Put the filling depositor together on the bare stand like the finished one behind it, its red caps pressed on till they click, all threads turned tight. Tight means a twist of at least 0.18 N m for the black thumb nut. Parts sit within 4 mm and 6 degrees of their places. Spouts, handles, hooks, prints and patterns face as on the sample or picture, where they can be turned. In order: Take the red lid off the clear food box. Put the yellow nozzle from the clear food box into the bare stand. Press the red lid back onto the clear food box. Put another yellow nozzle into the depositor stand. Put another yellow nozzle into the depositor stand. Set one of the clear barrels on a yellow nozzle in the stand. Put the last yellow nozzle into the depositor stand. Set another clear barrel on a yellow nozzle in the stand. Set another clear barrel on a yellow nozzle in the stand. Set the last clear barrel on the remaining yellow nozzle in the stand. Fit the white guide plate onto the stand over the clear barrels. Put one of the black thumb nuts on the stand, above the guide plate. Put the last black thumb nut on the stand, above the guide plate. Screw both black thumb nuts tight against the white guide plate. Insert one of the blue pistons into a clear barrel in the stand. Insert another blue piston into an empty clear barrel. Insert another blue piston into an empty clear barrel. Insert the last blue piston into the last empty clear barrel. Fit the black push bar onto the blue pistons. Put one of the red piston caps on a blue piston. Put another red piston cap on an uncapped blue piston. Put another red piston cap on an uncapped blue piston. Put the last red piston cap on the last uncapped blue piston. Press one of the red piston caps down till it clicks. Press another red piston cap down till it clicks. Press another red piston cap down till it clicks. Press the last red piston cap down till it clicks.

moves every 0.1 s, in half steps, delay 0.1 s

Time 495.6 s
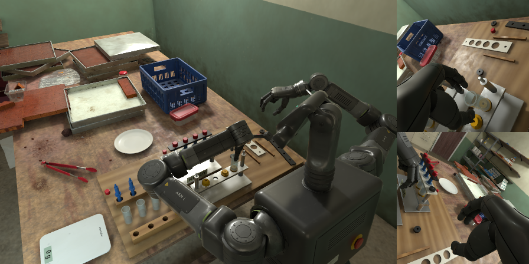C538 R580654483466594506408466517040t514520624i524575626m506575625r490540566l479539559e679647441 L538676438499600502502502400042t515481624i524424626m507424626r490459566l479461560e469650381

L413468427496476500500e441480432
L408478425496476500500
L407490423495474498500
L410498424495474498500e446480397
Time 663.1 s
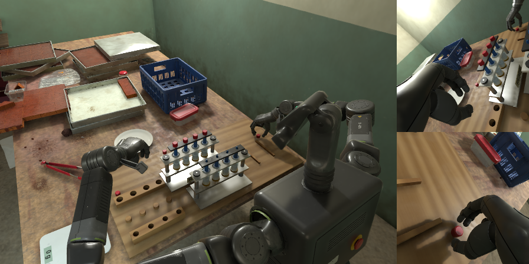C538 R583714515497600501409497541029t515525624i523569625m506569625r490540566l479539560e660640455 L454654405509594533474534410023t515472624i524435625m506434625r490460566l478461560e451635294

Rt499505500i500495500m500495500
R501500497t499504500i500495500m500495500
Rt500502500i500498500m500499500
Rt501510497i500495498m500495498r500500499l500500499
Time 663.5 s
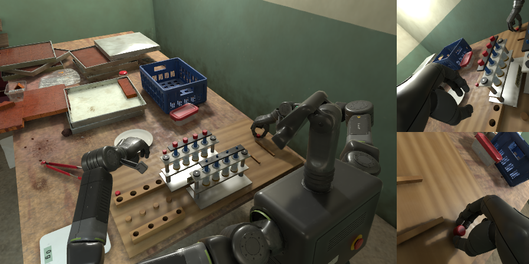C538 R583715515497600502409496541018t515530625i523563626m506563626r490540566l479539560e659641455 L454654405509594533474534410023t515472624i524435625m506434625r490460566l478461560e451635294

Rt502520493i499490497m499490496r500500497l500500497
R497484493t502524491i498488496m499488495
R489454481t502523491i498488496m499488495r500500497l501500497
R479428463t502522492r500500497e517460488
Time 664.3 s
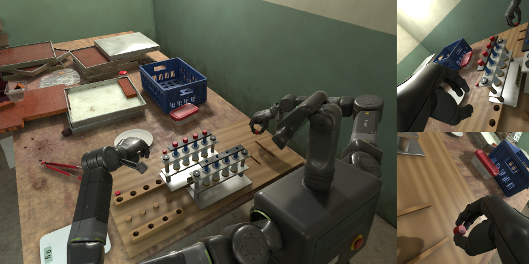C538 R576699503497600502409496541013t515533624i524561625m506561625r490540560l479540554e663633452 L454654405509594533474534410023t515472624i524435625m506434625r490460566l478461560e451635293

R456434419t500510497i499495498m500495497r500501497l500501498
R456434419t500508498i499496499m500496498e494464496 Le500502500
R452436416500500500500l500501499
R454438415t500509497i499495498r499501499l500501499
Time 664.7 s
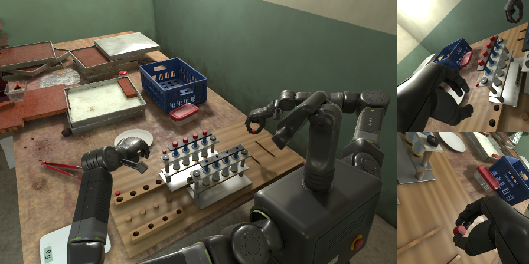C538 R567686487497600502409496542014t515532624i524561625m506561625r491541557l479541552e664627451 L454654405509594533474534410023t515472624i524435625m506434625r490460566l478461560e451635294

R453438414500502500500
R454440415r499501499
R451442414t501513497i499494499m499494498r500501499e460452504
R451444414t502517495i499492498m499492497e458448503
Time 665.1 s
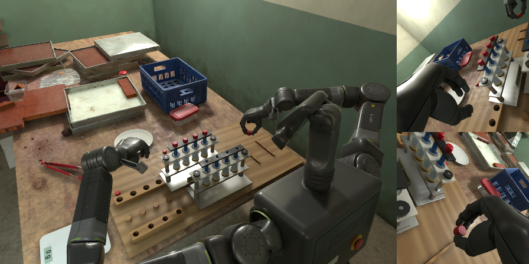C538 R558674470497600502410496543014t515532624i523561625m506561625r490542556l478542551e660620451 L454654405509594533474534410023t515472624i524435625m506434625r490460566l478461560e451635294

R453446414t502518494i499491497m500491496r500501500e454446500
R452448412498502501500t502515495i499492497m500492497e447446499
R452452412t501511496i498494498m500494498e439444496
R454464415t501509497i498495498m500495498e437448495
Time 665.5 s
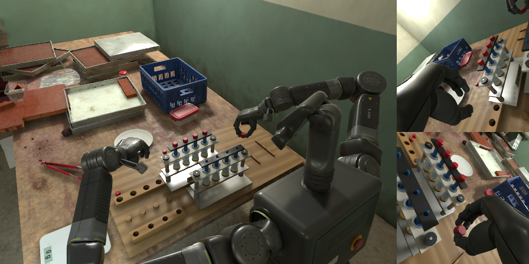C538 R547664453497600502410496543013t515533624i524561625m506561625r490543556l478542551e651609451 L453654405509594533474534410023t515472624i524435625m506434625r490460566l478461560e451635294

R461488426t501508497
R472504447t501509497
R489506474t501512497
Rt502517495i499492498m500493497
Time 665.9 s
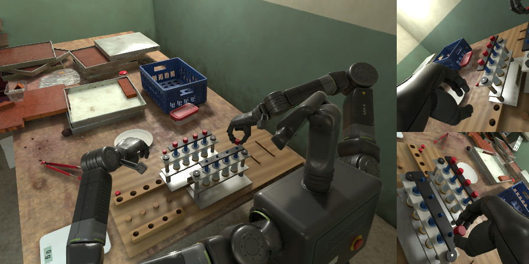C538 R540662440497600502410497544014t515532624i523561625m506561625r490543556l478542551e640601451 L453654405510594533474534410023t515472624i524435625m506434625r490460566l478461560e451635294

R504498500t502519494m499492497
Rt502518494i499491497
Rt501515495i499492497
Rt501512496i498493497m500493497
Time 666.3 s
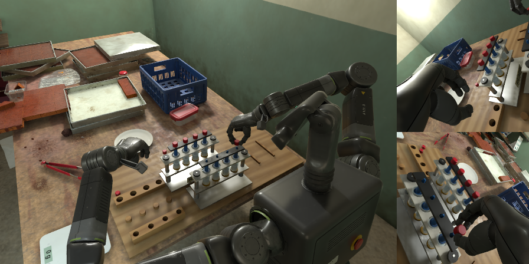C538 R540662440497600501410496544013t515533624i524561625m505561625r490543556l478542551e639601451 L454654405509594533474534410023t515472624i524435625m506434625r490460566l478461560e451635294

Rt501510497i498494498m501494498
Rm501495498
R504498500t501511497
hold
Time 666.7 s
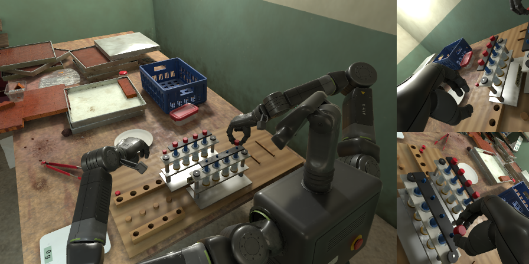C538 R540662440497600501410496543014t515532624i523561625m506561625r490543556l478542551e639601451 L453654405509594533474534410023t515472624i524435625m506434625r490460566l478461560e451635294

hold
hold
R504506498
R503514497499500498500t500510497i499495499
R504516498
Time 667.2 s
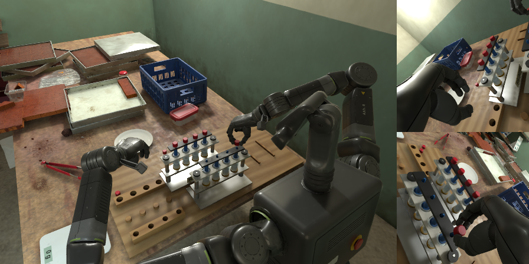C538 R540663440497600501410497544014t515532624i523561625m507561625r490543556l478542551e639601451 L453654405509594533474534410023t515472624i524435625m506434625r490460566l478461560e451635294

R503510501
R501506502t500509497m500496498
R502506499
R502508499t501508498i500496499
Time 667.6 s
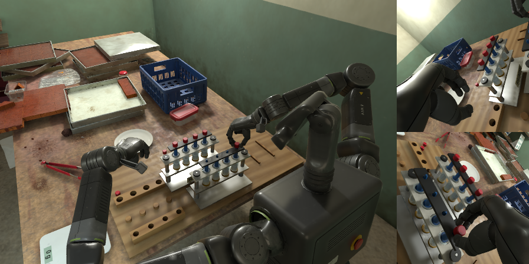C538 R540665440498600501410497543014t515532624i523561625m507561625r490543556l478542551e638602452 L453654405509594533474534410023t515472624i524435625m506434625r490460566l478461560e451635294

R504508498t501509497i500495498
R502504499t501512497i499494498m499494498
hold
Rt501513496
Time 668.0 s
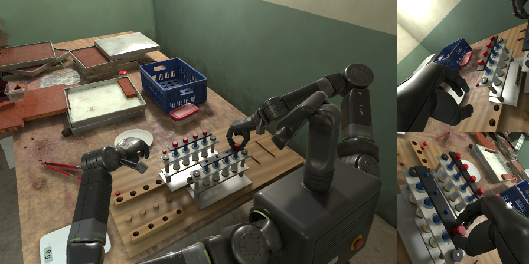C538 R540667440498600501410498544014t515532624i524561625m506561625r490543556l478542551e638603452 L453654405509594533474534410023t515472624i524435625m506434625r490460566l478461560e451635294

Ri499494498
Rt501511497
Rt501506499i499497499m500497499 L485506506496498502500t500505500i500495500m500495500
Rt500499500i499500500m500499500 L454518516492492501500e496482526
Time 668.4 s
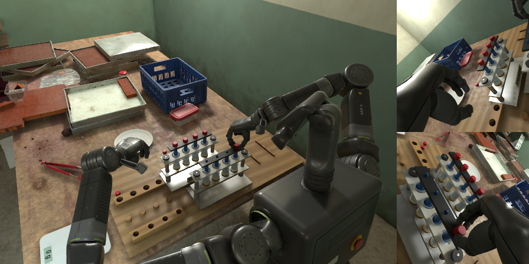C538 R540666440498600501410497544013t515532624i524561625m506561625r490543556l478542551e638603452 L453654405509594533474534410023t515472624i524434625m506434625r490460566l478461560e451635294

Ri500501500m500501500 L430538524486488504500
Rt500499500i500502500m500502500 L421556528485488505500
Rt500499500i500502500m500503500 L424572527485488505500
Rt500497500i500503500m500503500 L426578526486488504500
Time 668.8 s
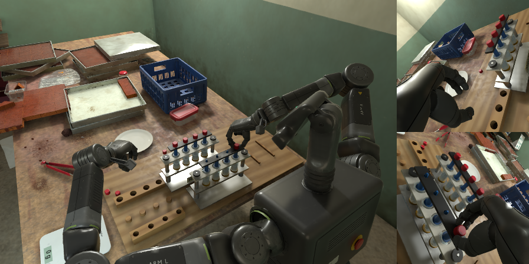C538 R540667440498600501410497544017t515530624i523563625m506563625r490543556l478542551e638602452 L439663409506597525480525405032t514477624i524430625m506429625r490460566l478461560e449632300

R504498498t500494500i500506500m500506500r500498503l500499503 L428578525488488503500
Rr500497504 L430580524488490503500e488500558
Rr500498506l501498506 L430582524486490504500e491502563
Rl500499503 L432582524486490504500e491506569
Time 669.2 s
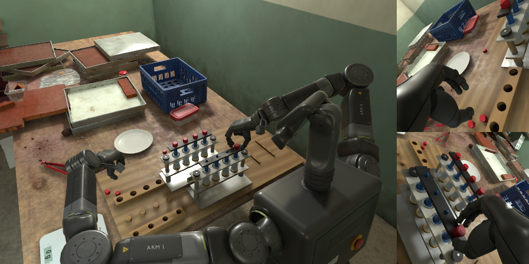C538 R540667440498600501410497544029t515525624i523568625m506569625r490540559l478541554e638603452 L424680414503599516487516402032t514477624i524430625m506429625r490460566l478461560e447632310

Rr500500502l500500503 L434584525488488503500
Rm501500500r500500502l500500502 L438586523488490503500
R504480500r500500502 L445588520490492502500
R509452505r500500502e519484487 L456590515492492501500
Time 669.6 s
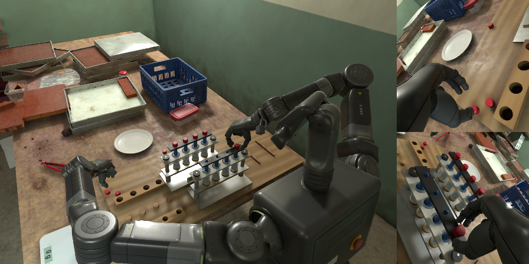C538 R540666440498600501410498543030t515524624i523569625m506569625r490540563l478540558e638603452 L411697419501600507493507400032t514477624i524430625m506429625r490460566l478461560e445635324

R525432522502496505500r500500502l501500501e549494483 L473572508
R552432549505490511500e589524483 L490536502
R575448572505486515500l500499501e614558485 L500506500
R585462583505486517500l500499501 L505492502499500503500
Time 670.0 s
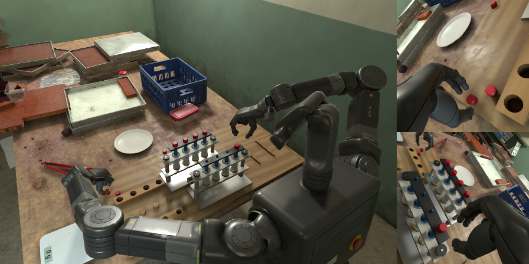C538 R546655446493600503408492539030t515524624i523569625m507569625r490540566l479540559e648603450 L405710420501600504496504400032t514477624i524430625m506429625r490460566l478461560e445643333

R585474585507484516500 L503494501498500501500
R584480585507484516500
R584486587505484517500
R587492588506482519500 L502498499
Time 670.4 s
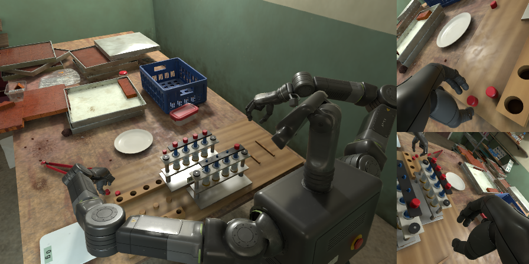C538 R562649463481598505407480529030t515524624i523569625m507569625r490540566l479539560e669619445 L406710420500600504496504400032t514477624i524430625m506429625r490460566l478461560e446642334

R585508585506482519500
R580526578505484517500
R562530560505490511500
R531518530504494505500
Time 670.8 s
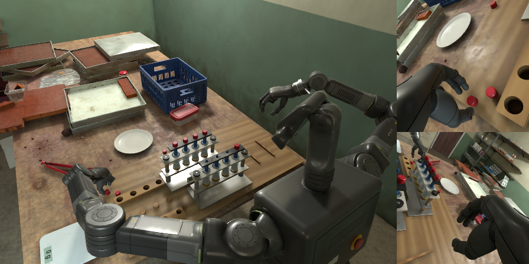C538 R578652480468594505407467518030t515524624i523569625m507569625r490540566l479539560e681633438 L406709420500600504496504400032t514477624i524430625m506429625r490460566l478461560e446642334

R507504506503498501500
hold
hold
hold
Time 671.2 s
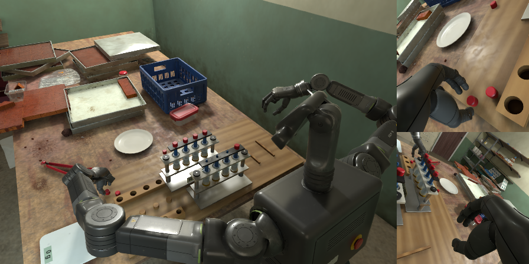C538 R580654482466594506408466517030t515524624i523569625m507569625r490540566l479539560e683635437 L406710420500600504496504400032t514477624i524430625m506429625r490460566l478461560e446642334

hold
hold
R498496496
hold
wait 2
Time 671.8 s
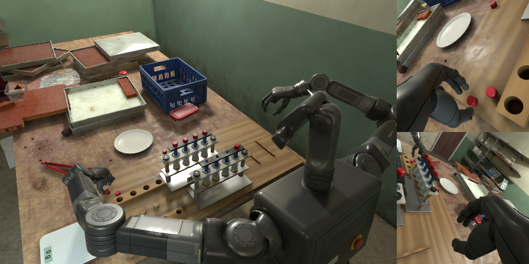C538 R580654482467594506407466517030t515524624i523569625m507569625r490540566l479539560e682635437 L406710420500600504496504400032t514477624i524430625m506429625r490460566l478461560e446642334

L501514497
L503530497t501496500i500502500m500503500
L503530497t501494500i500504500m500505500
L502516499i500504500m500505500
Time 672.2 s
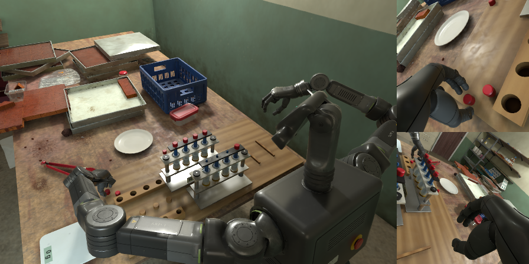C538 R580654482466594506407466517030t515524624i523569625m507569625r490540566l479539560e682635437 L406714420500600503496504400029t515475624i524431625m506431625r490460566l478461560e446644334

Lt500495500i500505500m500505500
L501500497t500496500i500505500m500505500
Li500505500
Lt501490497i499505499m500505498r500500499l501500499
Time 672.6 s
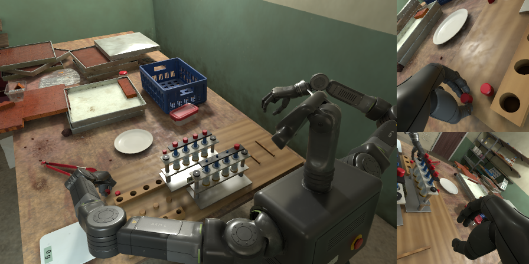C538 R580654482466594506407466517030t515524624i523569625m507569625r490540566l479539560e682635437 L406715420500600504496504400017t515469624i524437625m506437625r490460566l478461560e446645335

Lt502478491i498509496m500510495r500500497l501500497
L511484500t502475490i498510496m500511495
L526456499t501480493m500509496r500500497l501500497
L549432498t501480492i498512496m499511495r500500497l501500497e496448462
